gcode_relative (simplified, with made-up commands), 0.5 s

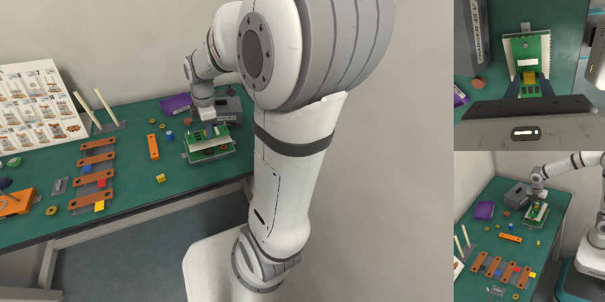R 466 30 102, 0 0 -100, -100 0 0, 38. Camera -4 124 555, 60 -22 -77, -34 -94 0

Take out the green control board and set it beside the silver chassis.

G91 G1 X0.1 Y0.1 Z-1.4 A-0.2 B-0.4 C0.5 S0.4
